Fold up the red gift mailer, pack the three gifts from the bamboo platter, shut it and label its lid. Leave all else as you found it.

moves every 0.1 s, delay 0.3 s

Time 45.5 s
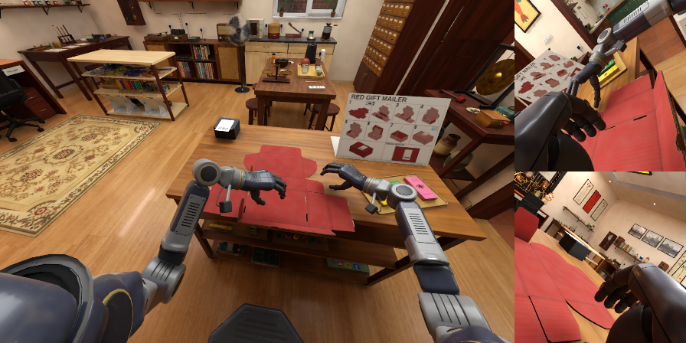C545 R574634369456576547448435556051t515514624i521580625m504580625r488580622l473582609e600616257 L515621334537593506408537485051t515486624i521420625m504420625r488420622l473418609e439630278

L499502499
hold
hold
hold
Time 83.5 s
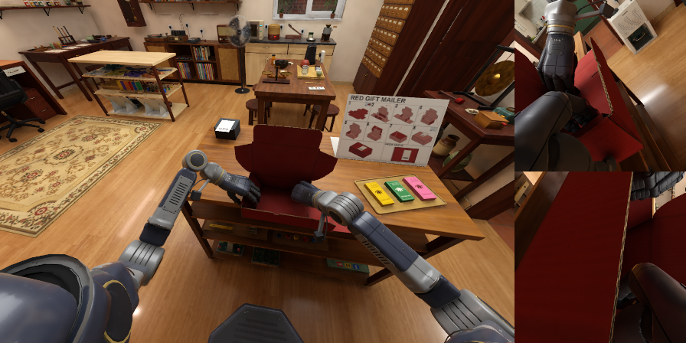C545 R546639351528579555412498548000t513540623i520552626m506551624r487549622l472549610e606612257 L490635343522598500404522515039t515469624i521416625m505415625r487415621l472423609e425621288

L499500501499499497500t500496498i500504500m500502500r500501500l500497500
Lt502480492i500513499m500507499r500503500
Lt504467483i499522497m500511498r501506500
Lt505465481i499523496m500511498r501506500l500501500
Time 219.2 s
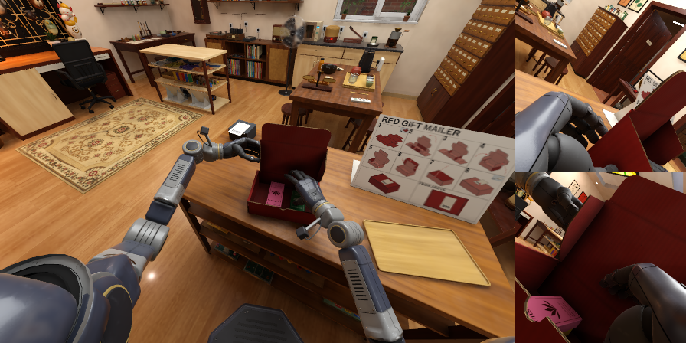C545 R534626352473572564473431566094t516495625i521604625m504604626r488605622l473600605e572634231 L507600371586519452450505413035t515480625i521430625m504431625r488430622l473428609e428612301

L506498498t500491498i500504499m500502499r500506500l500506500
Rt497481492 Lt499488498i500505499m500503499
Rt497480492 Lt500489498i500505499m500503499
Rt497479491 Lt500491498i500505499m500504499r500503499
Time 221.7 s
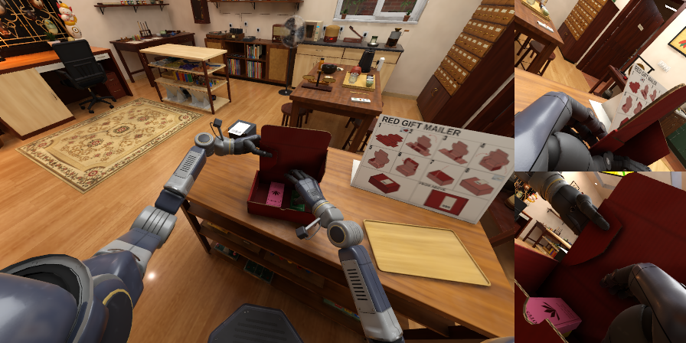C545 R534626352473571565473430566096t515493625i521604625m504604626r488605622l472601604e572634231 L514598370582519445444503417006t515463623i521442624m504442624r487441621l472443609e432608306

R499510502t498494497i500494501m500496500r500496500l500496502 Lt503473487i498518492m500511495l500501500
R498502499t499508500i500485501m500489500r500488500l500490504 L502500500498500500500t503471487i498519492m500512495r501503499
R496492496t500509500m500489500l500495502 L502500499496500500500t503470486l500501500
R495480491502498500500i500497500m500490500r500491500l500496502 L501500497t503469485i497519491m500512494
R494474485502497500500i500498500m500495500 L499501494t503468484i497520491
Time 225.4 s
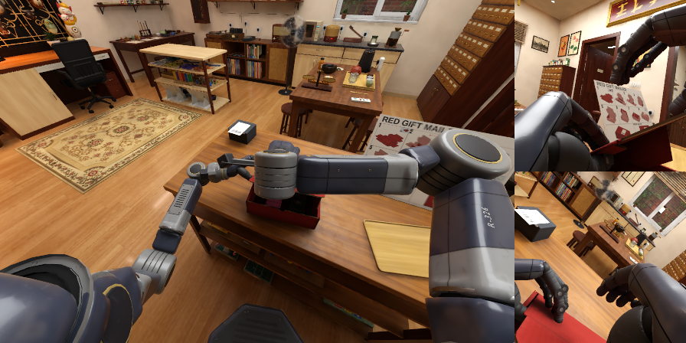C545 R515588341509594533521466592069t514506624i521589626m504589625r488590622l472592608e583550303 L509608351586536465449562440005t514464624i518446623m504442625r488441621l472444609e433626284

R502500499 Li502517492l499502499
R503501499t501497500
hold
Li500515493m501515493
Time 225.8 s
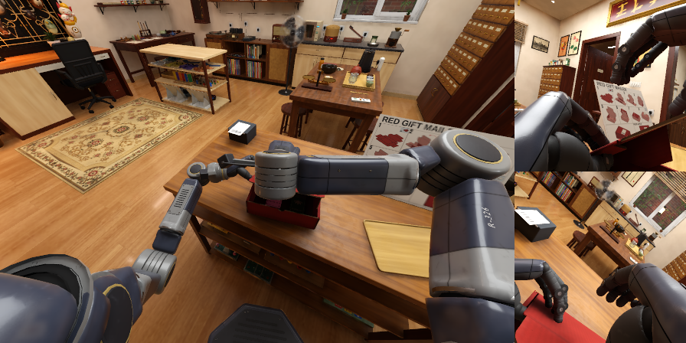C545 R515588341509594533521466592069t515505625i521589626m504589625r488590622l472592608e584550303 L509608351586537465449562440005t514464624i518446623m504442625r488441621l472444609e433626284

Rt499497499
hold
R499504494500501500500t498497499
R496512485501503500500e489495504
R495519483501504500500e485488504
R496522487t499494500e487487502
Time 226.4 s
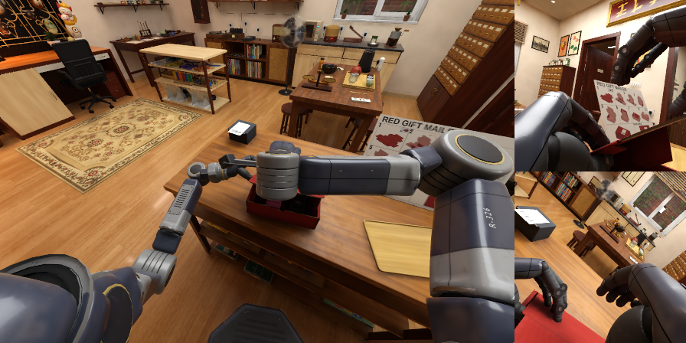C545 R516588341509594533521466592069t516505625i521589626m504589625r488590622l472592608e583551304 L509608351586537465449562440005t514464624i518446623m504442625r488441621l471444609e433626283

R498525492499501500500t500491500e492496502 Lt508460479i501512495m501513493
R500528496t500489499e496507503
R502528503t500487499e500513503
R505526511t500489499e503512501 Lt510459478i501510495
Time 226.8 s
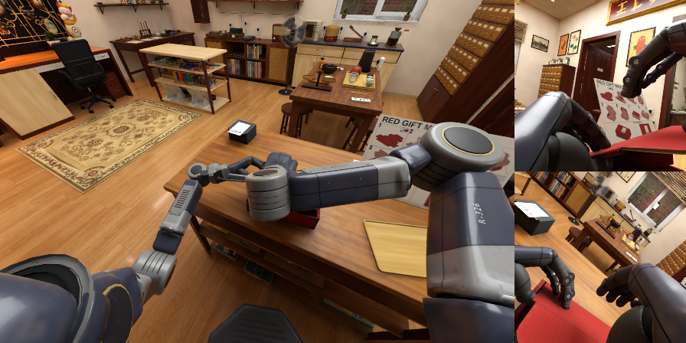C545 R514596336510594533525465590064t514510624i521589626m504589625r488590622l472592608e578546304 L510610351586537465449561440006t512467624i519449622m504443625r488441621l471442609e433626283

R507520518e506508499
R508514521t501498500e508506498
R507509520t501501501e508503498 Lt509460479i500509496r500508496
R506505517t501504501
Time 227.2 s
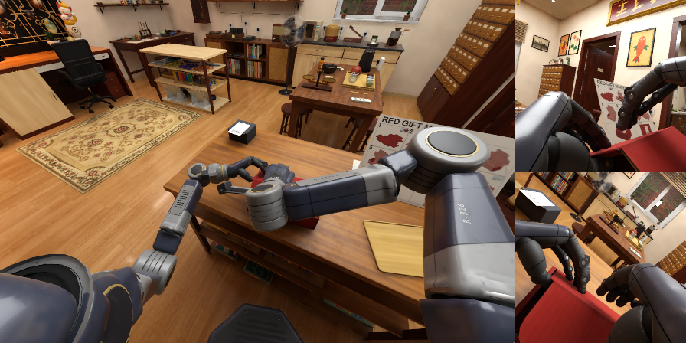C545 R514606337510594532525467591075t514499624i521589626m504589625r488590622l472592608e578550305 L510610351586537465449561440006t512466624i519449623m504443625r488441621l471442609e433626283

R504503511t501506501 L500502498500500501500
R502505504t501508501 L500505496504500500500
R501506499t501509501 L500507494507500499500
R500507498t501510501 L499508494508500499500m501515492
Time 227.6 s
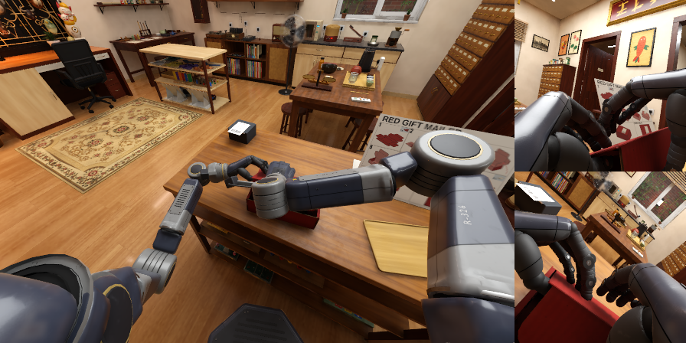C545 R516609345510594531525467591079t514495624i521589626m504589625r488590622l472592608e581551304 L510609351586537464449561440005t513466624i520448623m504442625r487441621l471442609e433626283

R500507497t502511501 L500508493509500499500
R500507497t502511501 L500509493509499498500
R500506498t502511500 L500508493508500499500t508463480i500513494l500504499
R500504499t502511500 L501507494507500500500
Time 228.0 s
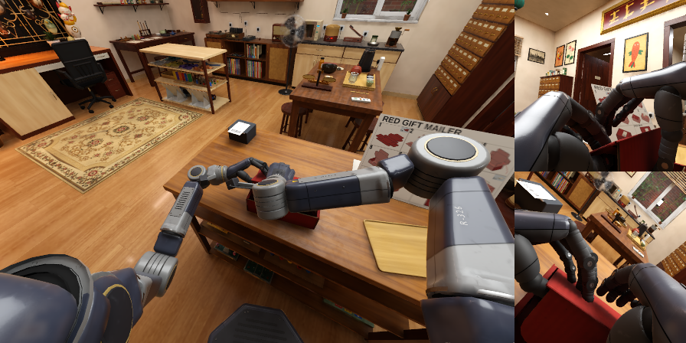C545 R516612345510594532525467591076t514499624i521589626m504589625r488590622l472592608e580553305 L509611350587538469451570448005t514464624i520446624m505442625r487441621l471443609e435627281

R500501496500500501500 L501506496504500500500
R501497489497500502500t501509500 Lm499516491
R502494485494501502500e505496498
R502494484493501502500e505495498
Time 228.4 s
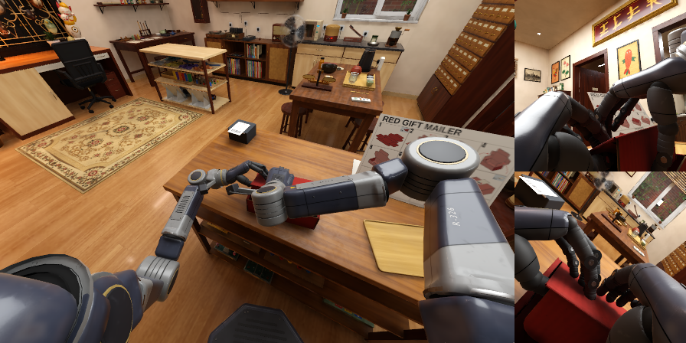C545 R516615344510594532525467591071t515504624i521589626m504589625r488590622l472592608e580555305 L509613349589538475454578457005t515463624i521445624m506442625r487442620l471445609e436628279

R501495482492500502500t500502501e506496497 Li499512495m497516491l500502500
R501496481492500502500t499495501
R501497485494500502500t499493500i500497500 L501502498
R501499492i499496500m500495500 Li498510496m495517491l500502499
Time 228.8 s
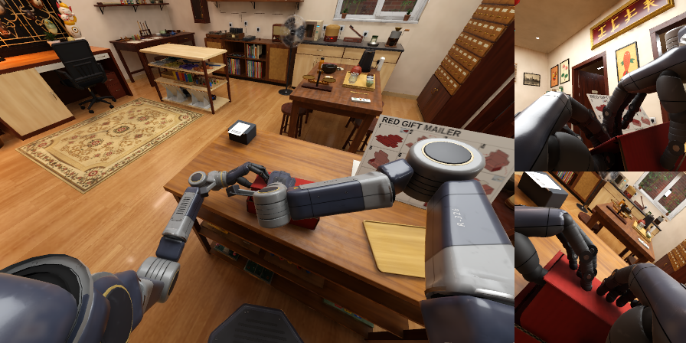C545 R516615338508597525526474593064t516511624i521590626m504590625r488590622l472592608e581555304 L509615349589538475455578457004t516464624i521446624m509443624r487442620l472445609e436629279

Ri499495500m500494500
R500502497i499494500m500493500
R500502497m500492500 Li499512495m497516491l501503499
Ri500494500m500491500 Lt503480493i500506498m498509496r501504499l501502500
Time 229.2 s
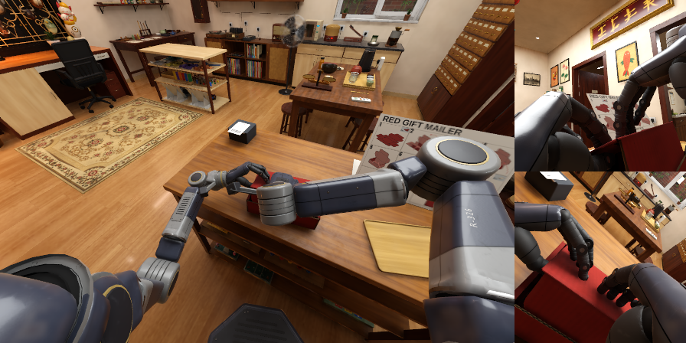C545 R517612333505598518527481595073t515505624i521592625m504594625r488590622l472592608e583553303 L509614348589538475455578458004t516464624i522446624m509444624r487442620l472445609e436629279

Ri500494500m500490499 L501499500t501500500i501500500m501500500r501500500l501500500
Ri500494500 L501498500t500501500i500498500m501499500r500498500l500498500
Rm500491499 Lt500501499i500496500m501496500r499496500l500498500
Rm500492500 L498497500t500501499i500495500m502495500r499495500l499495500
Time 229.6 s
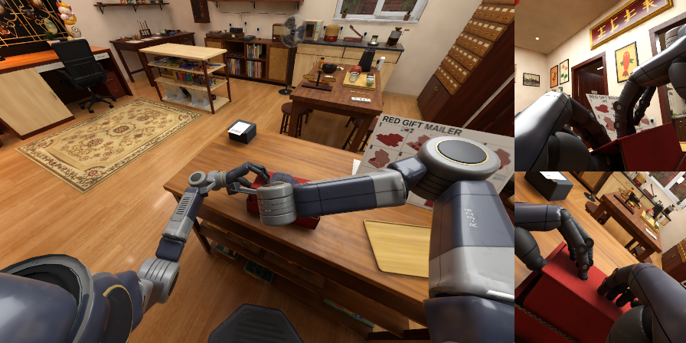C545 R517612333506598518527481595071t515504624i521590625m504592625r488590622l472592608e583553303 L509614348589538475454578457006t515466625i521446624m507444624r487442620l472445609e436629279

L495497501t500506500i500491501m501491501r500492501l500490500
Ri500498501 L488497503t500506499i500491501m500493501r500493501l500490500
Ri500499501 L481498505t500505499i500492501m497495500r501496501l500491500
Ri500500501m500495501 L474497507m498498500r501498501l500494500
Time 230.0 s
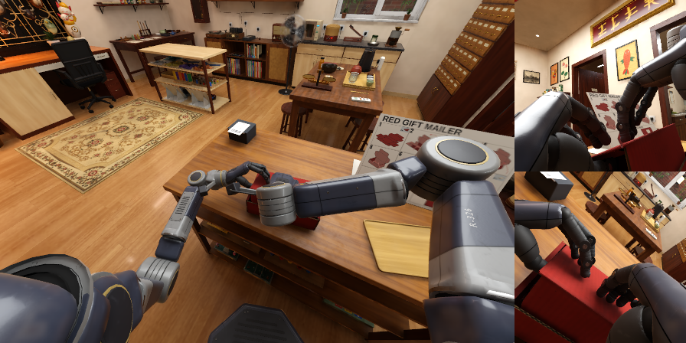C545 R516612332506598518527482595068t515504624i521587625m504588625r488590622l472592608e583553303 L508613349589539475454577457018t515472625i521440624m509438624r486436620l472439609e435628279

Rm500496501 L469496509m497499500e487491509
R500505497499501500500i500501500 L466490510t500498500i500499500
R499512494499503500500i500502499m500498500 L462480511t500498500m498499500
R499517491499503500500i500502499 L469480508t500498500
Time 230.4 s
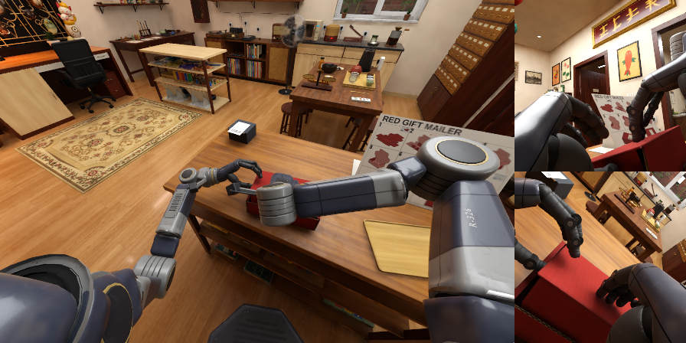C545 R516612332505598517527482595067t515504624i521586626m504586626r488590622l472592608e583553303 L497612352589539475454577457030t515478624i521433625m506433625r488431622l472429609e432626281

R498518490i500502500m500499500 L486489503t500498500
R498517491 Lt500499501
R500514494m500500499
R500511497m500500499e499503501
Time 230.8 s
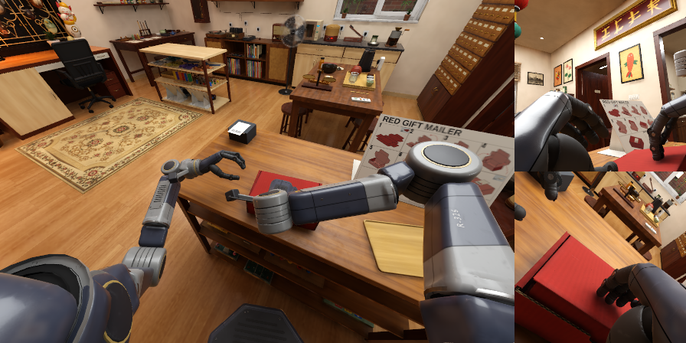C545 R516618330506599516530483594068t515504624i521588625m504586626r488590622l472592608e582557304 L485606356589539475454577456029t515476624i521432625m504432625r488431622l473429609e428623285

R500509498m500501500
R500507499 L500500499
Rm501501501
hold
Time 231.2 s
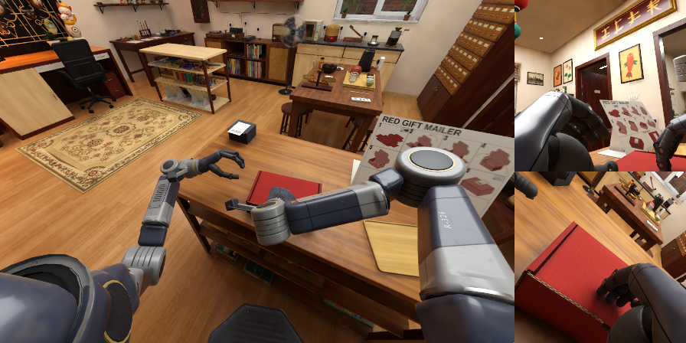C545 R515624328506598517530482594069t515504624i521590626m504587624r488590622l472592608e579560306 L485606356589539475454577457028t515475625i521432625m504432625r488431622l473429609e427623286

Rm501501502
R501505499498500501500
Rm501502502
Ri500499499
Rm501502502
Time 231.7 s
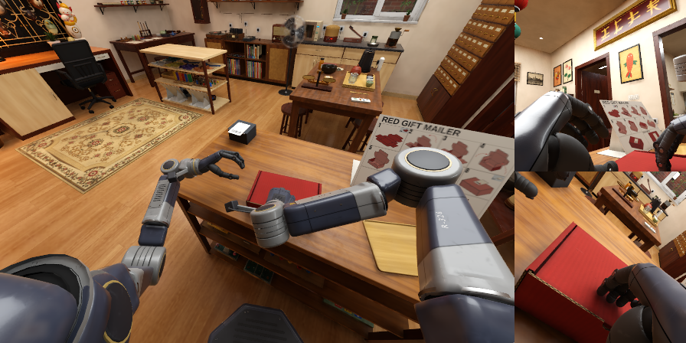C545 R515624328507598518530481593070t515504624i521590626m504588624r488590622l472592608e579561306 L485606356589539475454577457028t515475625i521432625m504432625r488431622l473429609e427623286

hold
L501500500
Ri500500501m500502503
hold
Rm500503503
hold
R502503500t500505500i500497500m500497501r500496500l500496501 L498499501
R506484499t500513500i500489500m500488500r500488500l500488501 L483494506
R511465498l500489500e516480492 L467489511501498501500
R510465498499498500500t500511500i500489500m500487499r500488500l500493499e517478492 L459491514502495502500e483487509
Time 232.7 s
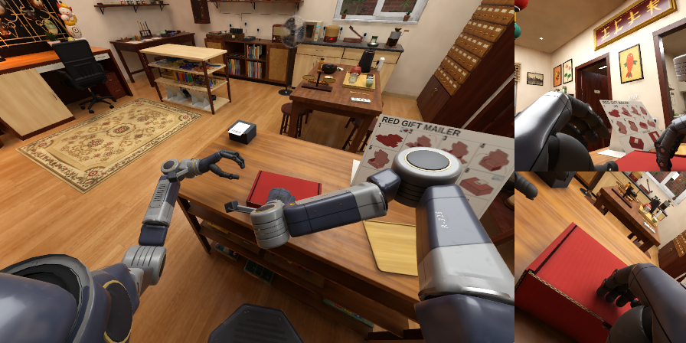C545 R516624328507598518530480593069t515505624i521589626m504589626r488590622l472591608e579560306 L485606357589539475454577457028t515475625i521432625m504432625r488431622l473429609e427623286

R508478498499496500500t500510500i500488500m500488500r500488500l500492499 L456496515503492502500e483486505
R506486502499493500500t500509500i500494500m500495500r500495500l500495500 L456499518504488503500e485488501
R507489506498490499500t500502500i500494500m500495500r500494500l500495500 L457502520505484504500e487494498
R508490510498487498500t500503500l500496500 L457503523506479506500e489498493
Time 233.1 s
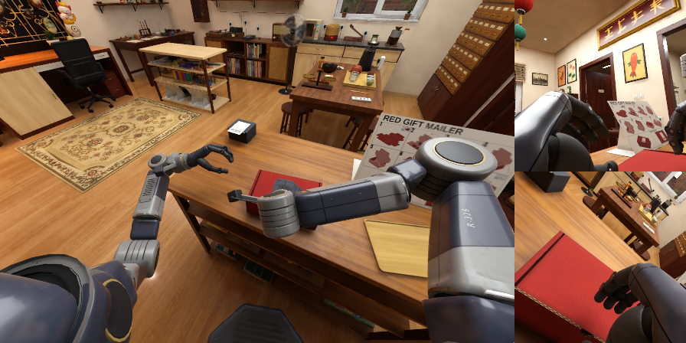C545 R519612327506598516528483594042t515518624i521576626m504575625r488576622l472578609e586553302 L470603362589541480455577456028t515475625i521432625m504432625r488431622l473429609e421617289

R508492512497483498500t500503499i500496499 L457503524507475507500e491502489
R508492514496478498500t501513497i500492498m500496499 L460504523507473507500
R509493516496475498500t500501500i500499500m500499500 L464505522508472507500
R510494517496473498500i500502501e530500475 L468506522508472508500
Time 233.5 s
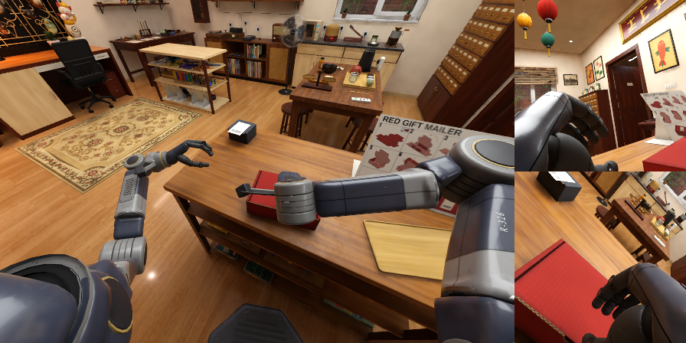C545 R522607331506599514511485598029t515524624i521568626m504568626r488568622l472571609e596549296 L451604373588547508462578450028t515475625i521432625m504432625r488431622l472429609e416616286

R509496518495471498500i500504501e522500479 L471506522508472508500
R508496519495471498500m500501500 L472507522508472507500
R507496519496471498500 L473508522508472507500
R507497518496470497500 L475509522508471508500
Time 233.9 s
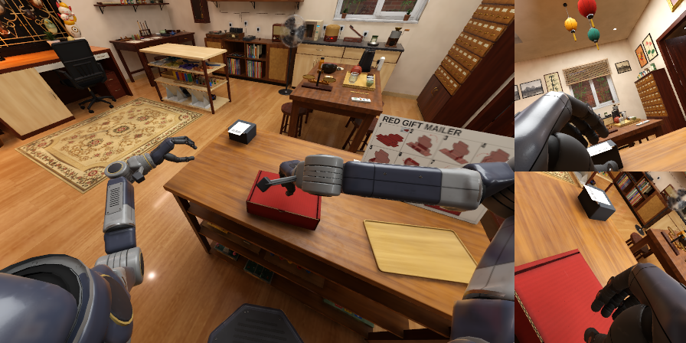C545 R525605338505599509473493596024t515528624i521566626m504566625r488568622l472570609e607548286 L434607385570553547475581446028t515475625i521432625m504432625r488431622l472429609e418622279

R508498518496470497500 L476510523509471508500
R507499518496470497500 L476510524509472507500
R506499519496471497500 L478511523508474506500
R506499519495471497500 L487508514504483504500
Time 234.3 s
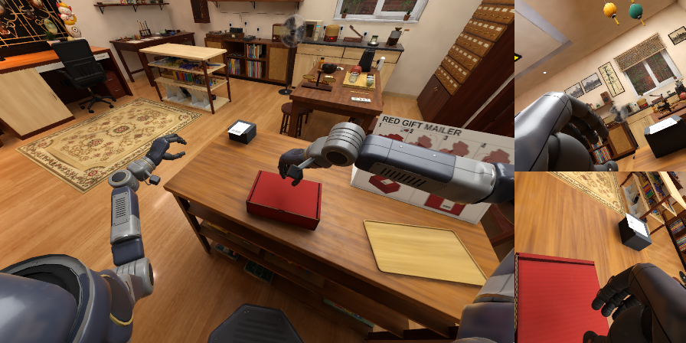C545 R528603347506600504434501575026t515527624i521567626m504567625r488568622l472570609e610553285 L421611396537551577489585449028t515475625i521432625m504432625r488431622l472429609e425627276

R507499519495470497500e474509523 L497504504
R507499520496470497500e469503525 Le499500500
R506499519497472497500e465501525 L501499499501500500500
R504500511498483498500e476499515
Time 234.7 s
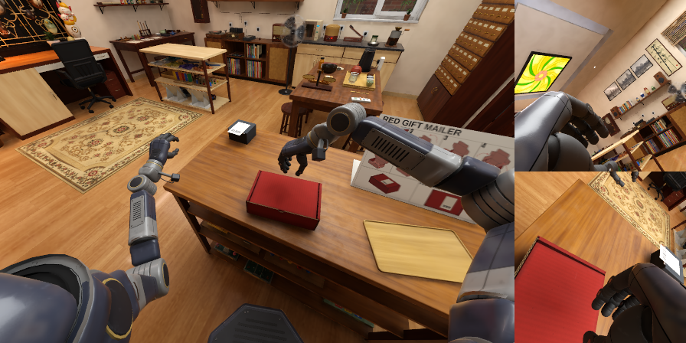C545 R531603355509600500409509539026t515527624i521567626m504567625r488568622l472570609e602560292 L412615405508546588497589454028t515475625i521432625m504432625r488431622l472429609e431628277

R502500503e490500507
Re497500502
hold
hold
